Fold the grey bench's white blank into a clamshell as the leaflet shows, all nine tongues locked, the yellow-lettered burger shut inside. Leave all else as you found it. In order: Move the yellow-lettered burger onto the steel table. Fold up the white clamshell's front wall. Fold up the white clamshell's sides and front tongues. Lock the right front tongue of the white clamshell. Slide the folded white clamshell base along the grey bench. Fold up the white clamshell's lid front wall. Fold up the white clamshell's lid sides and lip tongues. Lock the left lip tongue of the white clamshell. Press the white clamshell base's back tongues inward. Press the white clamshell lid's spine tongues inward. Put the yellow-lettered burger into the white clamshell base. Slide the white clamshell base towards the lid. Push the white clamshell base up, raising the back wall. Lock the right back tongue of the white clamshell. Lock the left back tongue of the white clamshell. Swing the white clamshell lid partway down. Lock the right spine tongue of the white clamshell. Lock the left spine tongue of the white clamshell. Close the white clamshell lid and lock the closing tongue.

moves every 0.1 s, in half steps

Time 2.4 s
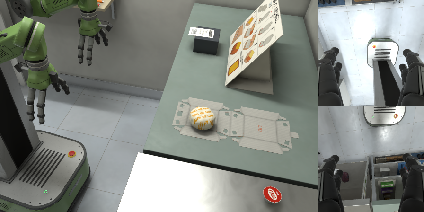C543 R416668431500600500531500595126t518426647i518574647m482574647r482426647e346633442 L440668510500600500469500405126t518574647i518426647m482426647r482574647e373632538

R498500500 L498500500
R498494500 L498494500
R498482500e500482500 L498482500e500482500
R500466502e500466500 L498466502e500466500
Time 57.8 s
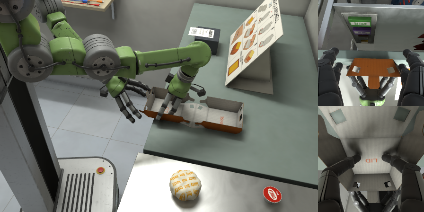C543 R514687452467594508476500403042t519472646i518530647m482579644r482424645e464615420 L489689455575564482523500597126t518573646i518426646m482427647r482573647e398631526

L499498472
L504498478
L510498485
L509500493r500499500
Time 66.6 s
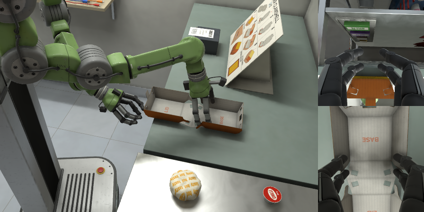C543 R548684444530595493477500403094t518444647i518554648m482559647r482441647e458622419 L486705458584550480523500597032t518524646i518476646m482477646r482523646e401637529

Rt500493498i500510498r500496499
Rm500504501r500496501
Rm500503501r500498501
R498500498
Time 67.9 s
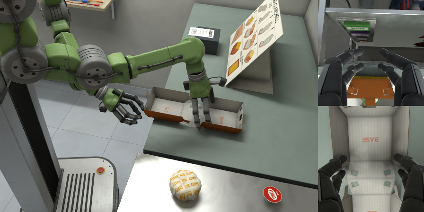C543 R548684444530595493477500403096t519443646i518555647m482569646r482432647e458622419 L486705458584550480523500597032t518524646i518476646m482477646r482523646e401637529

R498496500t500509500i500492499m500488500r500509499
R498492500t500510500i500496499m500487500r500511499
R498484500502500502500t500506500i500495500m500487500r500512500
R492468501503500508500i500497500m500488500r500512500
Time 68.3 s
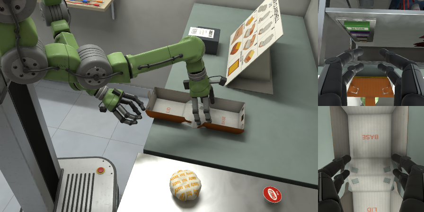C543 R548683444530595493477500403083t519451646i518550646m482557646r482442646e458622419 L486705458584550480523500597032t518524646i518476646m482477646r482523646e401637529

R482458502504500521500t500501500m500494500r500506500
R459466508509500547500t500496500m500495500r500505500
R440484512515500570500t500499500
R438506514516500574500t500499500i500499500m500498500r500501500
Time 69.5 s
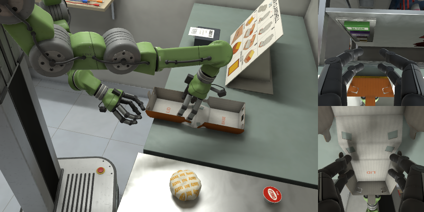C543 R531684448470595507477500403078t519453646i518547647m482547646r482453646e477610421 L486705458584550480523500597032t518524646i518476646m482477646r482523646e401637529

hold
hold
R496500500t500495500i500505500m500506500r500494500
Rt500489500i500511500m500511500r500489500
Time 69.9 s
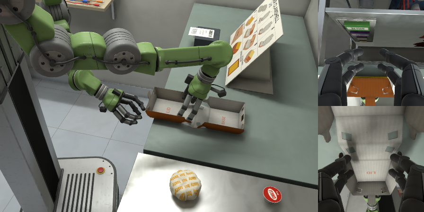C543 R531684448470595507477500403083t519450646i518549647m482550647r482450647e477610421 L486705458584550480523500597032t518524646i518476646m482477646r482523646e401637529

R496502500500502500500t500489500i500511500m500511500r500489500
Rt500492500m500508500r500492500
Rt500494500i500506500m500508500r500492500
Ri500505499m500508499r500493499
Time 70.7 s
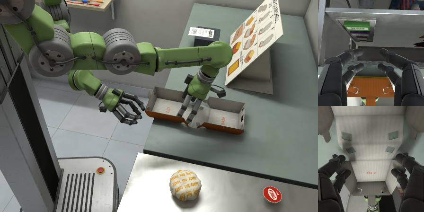C543 R531684448470595507476500403104t519440646i518560646m482554648r482445648e477610421 L486705458584550480523500597032t518524646i518476646m482477646r482523646e401637529

Rt500498501i500502501
Rt500500502
Rt500500502i500502501
Rt500499501i500503500
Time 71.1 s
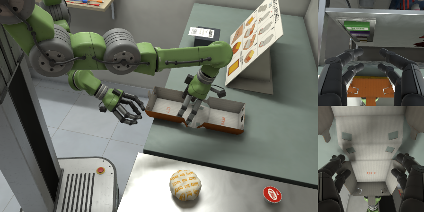C543 R531684448470595507476500403107t519438649i518562648m482554648r482445647e477610421 L486705458584550480523500597032t518524646i518476646m482477646r482523646e401637529

Rt500494500i500505500
hold
hold
hold
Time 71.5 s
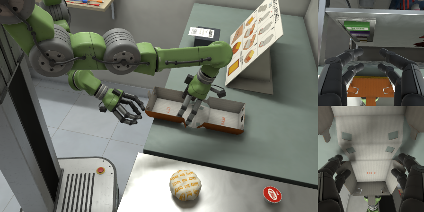C543 R531684448470595507476500403116t519433648i518565648m482554648r482445647e477610421 L486705458584550480523500597032t518524646i518476646m482477646r482523646e401637529

hold
hold
Rt500506498i500499498m500498499r500502499
R498498498t500512498i500494498r500503499
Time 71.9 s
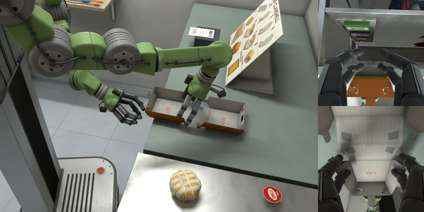C543 R531684448470595507476500403115t519434648i518565648m482554647r482445647e477610421 L486705458584550480523500597032t518524646i518476646m482477646r482523646e401637529

Rt500513498i500491499m500497499
R498492500t500511500i500489500m500496500r500505500
R498482500t500504500i500499500m500499500r500502500
R498468500t500507501i500484501m500483500r500518500
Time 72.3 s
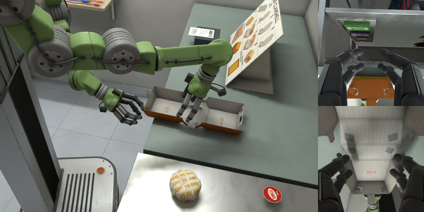C543 R531682448470595507476500403091t519449647i518555647m482550647r482450646e477610421 L486705458584550480523500597032t518524646i518476646m482477646r482523646e401637529

R498460500t500496500i500498500m500498500r500502500
R498460500t500501500i500496500r500499500
R498472500t500502499i500500499m500506500r500494500
Rt500508500i500487500m500490500r500510500
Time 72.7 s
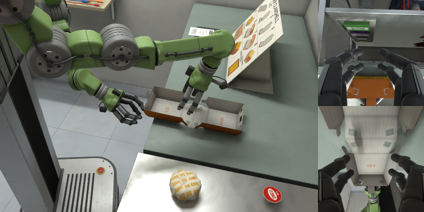C543 R531675448470595507476500403081t519451647i518548647m482547647r482453647e476607421 L486705458584550480523500597032t518524646i518476646m482477646r482523646e401637529

Rt500502500i500499500m500501500r500499500
R498500498
R500496498e502490500 Le503488492
R504480496t500494500i500508500m500508500r500492500
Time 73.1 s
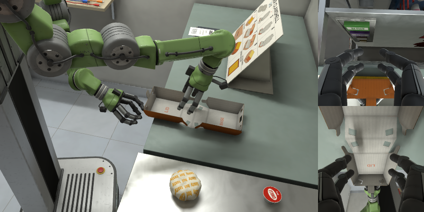C543 R531675448470595507476500403080t519452647i518548647m482548647r482452647e476606421 L487705458584550480523500597032t518524646i518476646m482477646r482523646e401636529

R509462489t500488500i500512500m500512500r500488500
R506460458500500496500t500486500i500516500m500516500r500484500
R502466426499500492500t500488500i500513500m500513500r500487500
R492482405497500490500t500491499i500508499
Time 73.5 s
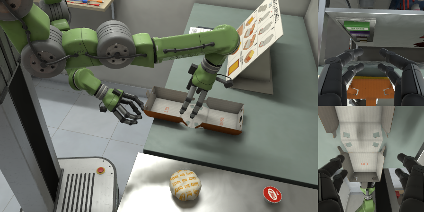C543 R533668437474596507476501403112t519436647i518564647m482564647r482436647e475603417 L487706458584550480523500597032t518524646i518476646m482477646r482523646e401635529

R487492396497500490500
R485498392497500490500t500499500
R487498394495500489500
R487500396495500487500
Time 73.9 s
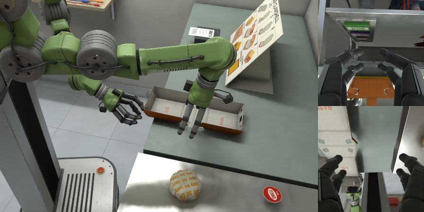C543 R530667415482598505476501403116t519434647i518566646m482566647r482434647e465605408 L486705458584550480523500597032t518524646i518476646m482477646r482523646e401635528

R489500396495498487500
R487500394495498489500
R487498394495500489500 L498498500
R487498394497500490500
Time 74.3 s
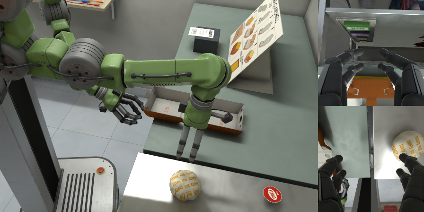C543 R528667393491600503477500403116t519434647i518566646m482566647r482434647e458607401 L486705458584550480523500597032t518524646i518476646m482477646r482523646e401635528

R487498396497500490500
R487500398495500489500e481516474 Le500498500
R488502404495500489500
R491504429497500492500
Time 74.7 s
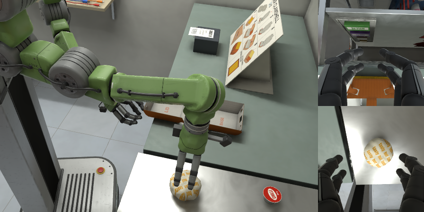C543 R525668372498600501477500403116t519434647i518566646m482566647r482434647e453609395 L486705458584550480523500597032t518524646i518476646m482477646r482523646e401635528

R492506457499500494500
R496504479
R496502496
R498500502498500500500
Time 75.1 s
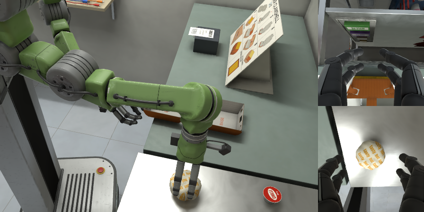C543 R525669368500600500477500403116t519434647i518566646m482566647r482434647e452610394 L486705458584550480523500597032t518524646i518476646m482477646r482523646e401635528

hold
R498500500t500502500i500498500m500499500r500502500
R498514500t500504501i500495502m500497501r500504501
R498532500t500508501i500489502m500490502r500510502
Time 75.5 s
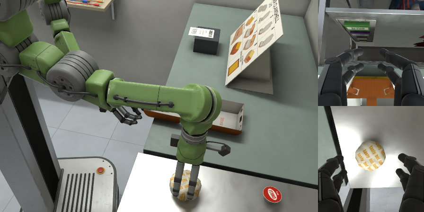C543 R525671368500600500477500403110t519437647i518563647m482564648r482437647e452611394 L486705458584550480523500597032t518524646i518476646m482477646r482523646e401635528

R498550502t500499500i500499500m500501500r500499500
R498558500t500502500i500495500m500496500r500504500
R498556502t500497499i500505499m500504498r500496498
R498548500
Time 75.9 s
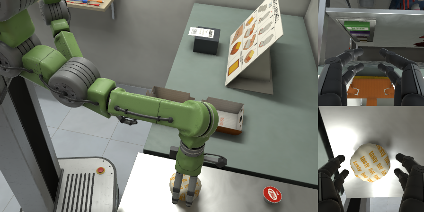C543 R525683368500600500477500403107t519438647i518561647m482562647r482439647e453615394 L486705458584550480523500597032t518524646i518476646m482477646r482523646e401635528

R498538500m500503499
R498528502
R498514502
hold
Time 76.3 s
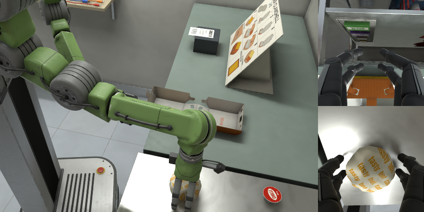C543 R525688368500600500477500403111t519436647i518563647m482564647r482436646e453618394 L486705458584550480523500597032t518524646i518476646m482477646r482523646e401635528

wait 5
R498498502
hold
hold
hold
Rt500508500i500496500m500495500r500506500
Rt500513500i500490500m500489500r500512500
Rt500512500i500489500m500488500r500513500
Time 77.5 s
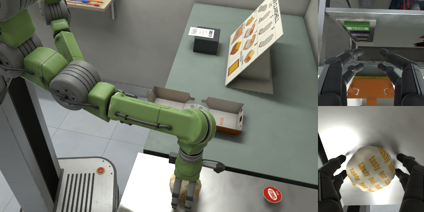C543 R525688368500600500477500403104t519441647i518561647m482561647r482439646e452618394 L486705458584550480523500597032t518524646i518476646m482477646r482523646e401635528

Ri500489500m500488500r500513500
Rt500503500i500489500m500488500r500513500
Rt500503500i500489500m500489500r500506500
Rt500505500i500496500m500495500r500505500
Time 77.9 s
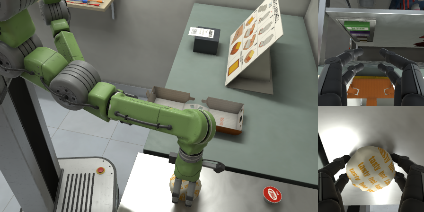C543 R525688368500600500477500403081t519450647i518547647m482546647r482456646e453618394 L486705458584550480523500597032t518524646i518476646m482477646r482523646e401635528

Rt500508500i500496500m500496500r500504500
Rt500498500r500503500
Rt500501500i500491499m500490499r500509500
Rt500502500i500490499m500489499r500510499
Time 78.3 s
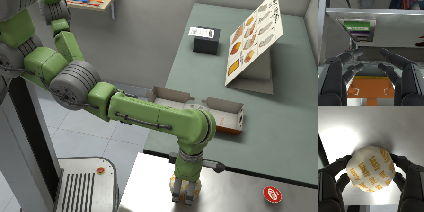C543 R525688368500600500477500403072t519453647i518541647m482540647r482460646e453618394 L486705458584550480523500597032t518524646i518476646m482477646r482523646e401635528

hold
Rt500505499i500493499m500492499r500508499
Rt500505500i500494500r500507500
Rm500495500r500505500
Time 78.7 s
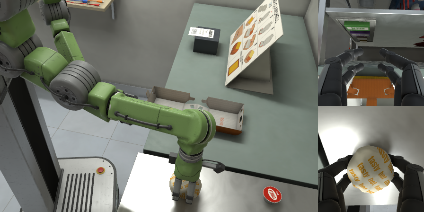C543 R525688368500600500477500403060t519458646i518534646m482533646r482466646e452618394 L486705458584550480523500597032t518524646i518476646m482477646r482523646e401635528

hold
R498494500i500497500
R498478500i500498500m500497500
R498456500r500503500
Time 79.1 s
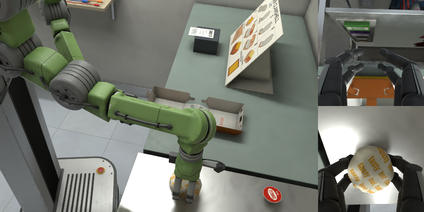C543 R525687368500600500477500403058t519459647i518533647m482532646r482467646e452617394 L486705458584550480523500597032t518524646i518476646m482477646r482523646e401635528

R498430500t500501500m500498500
R501414506i500499500r500502500
R511412525
R523428549
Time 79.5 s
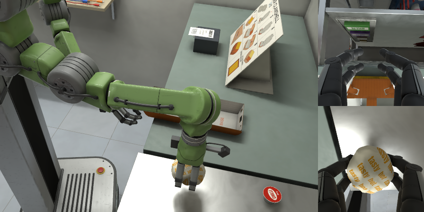C543 R525672369501600500477500403058t519459647i518534647m482533647r482467647e453611395 L486705458584550480523500597032t518524646i518476646m482477646r482523646e401635528

R535458572
R543484587500502500500m500498500
R547498591
R547498591
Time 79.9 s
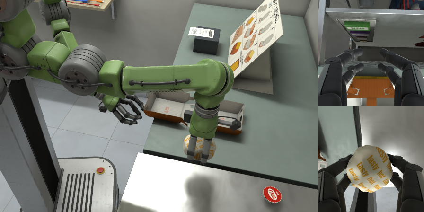C543 R535665387500600499476499403058t519459647i518534647m482533647r482467647e459609399 L486705458584550480523500597032t518524646i518476646m482477646r482523646e401635528

R545498591502502500500
R545498591
R545498591
R545496591
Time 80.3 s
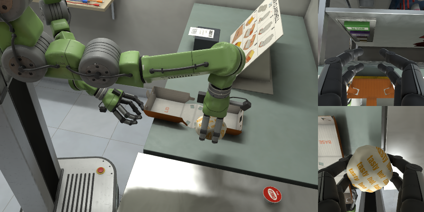C543 R545665406499600500475499403058t519459647i518534647m482533647r482467647e469608405 L486705458584550480523500597032t518524646i518476646m482477646r482523646e401635528

R545498591
R547498591500502498500
R547498589
R545498587
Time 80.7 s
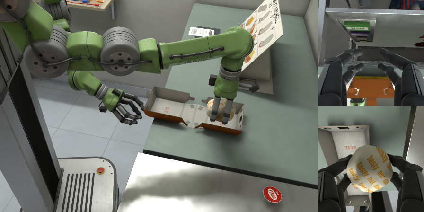C543 R556665425499600499474499403058t519459647i518534647m482533647r482467647e480604414 L486705458584550480523500597032t518524646i518476646m482477646r482523646e401635528

R540508581
R533518568
R518524538
R505524511
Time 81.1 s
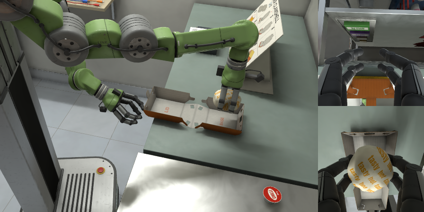C543 R563669439499600499474499403058t519459647i518534647m482533647r482467647e488600421 L487705458584550480523500597032t518524646i518476646m482477646r482523646e401635529

R498516498
hold
hold
hold
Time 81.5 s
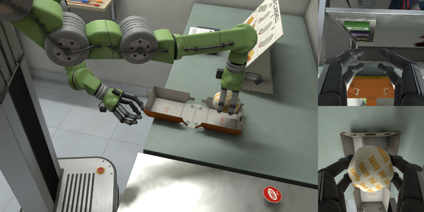C543 R563671439500600500474500403058t519459647i518534647m482533647r482467647e488601421 L486705458584550480523500597032t518524646i518476646m482477646r482523646e401635529

R498520500
R498540500
R498548498
R500544498
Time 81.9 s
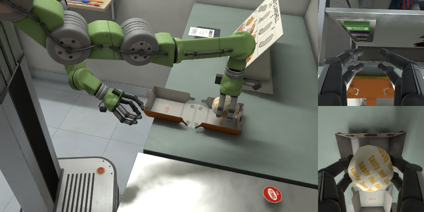C543 R563678439500600499474499403058t519459647i518534647m482533647r482467647e489603421 L486705458584550480523500597032t518524646i518476646m482477646r482523646e401635529

R498544498
R498540500
R498526500
R498514500
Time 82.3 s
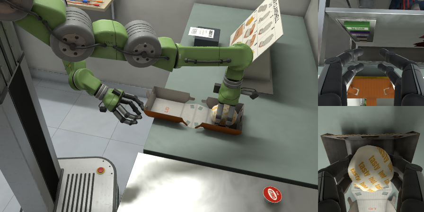C543 R563686439500600500474499403058t519459647i518534647m482533647r482467647e491604421 L486705458584550480523500597032t518524646i518476646m482477646r482523646e401635529

hold
hold
R496498498
hold
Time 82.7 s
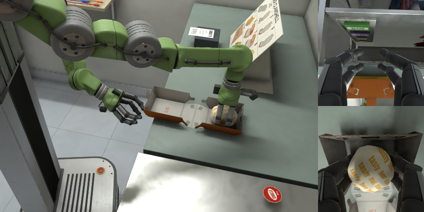C543 R563687439500600500474500403058t519459647i518534647m482533647r482467647e491604421 L486705458584550480523500597032t518524646i518476646m482477646r482523646e401635529

hold
R498498500
hold
Rt500499500i500501500m500501500r500499500
Rt500493500i500510500m500510500r500490501
R496492500t500486500i500519500m500520500r500480500
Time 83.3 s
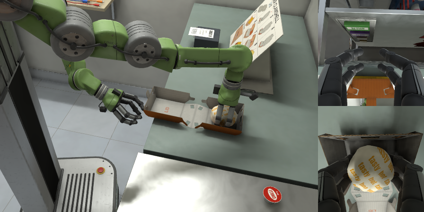C543 R563687439500600500474500403061t519458647i518535647m482534647r482465647e491604421 L486705458584550480523500597032t518524646i518476646m482477646r482523646e401635529

R496484500t500486500i500520500m500521500r500479500
R496480500m500515499
R498480498i500509499
R498488498t500495500i500507499m500507499r500493499
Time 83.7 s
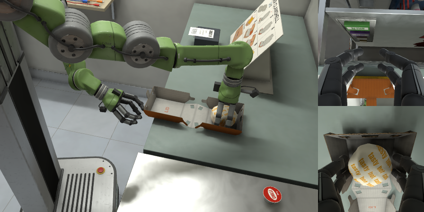C543 R563684439500600500474500403093t519445647i518554647m482554647r482446647e490604421 L486705458584550480523500597032t518524646i518476646m482477646r482523646e401635529

R498494498t500496499i500505499m500506499
Ri500505499m500504499r500497499
Rm500504499
Rt500496499m500505499
Ri500505498r500496499 L506498497
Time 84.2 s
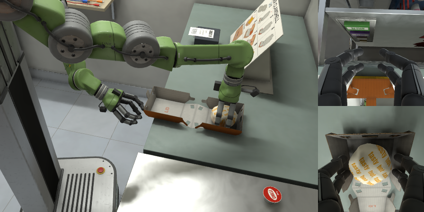C543 R563683439500600500474500403095t519444647i518556647m482556647r482444647e490604421 L486705458584550480523500597032t518524646i518476646m482477646r482523646e401635529

Ri500506498 L523498490500502498500
L538498484
Rt499495499i500506499m500506499 L542498482
R490498501r500495499 L534496485
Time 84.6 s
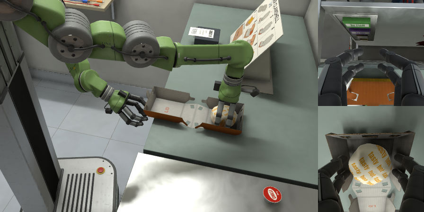C543 R563683439500600500474500403096t518444646i518556646m482556647r482444647e490604421 L493705456584549479524500597032t518524646i518476646m482477646r482523646e401636523

R477498504e480508500 L523494492e503504486
R467498507 L513490495
R467500507i500506500 L506486497
R471500505 L502480498
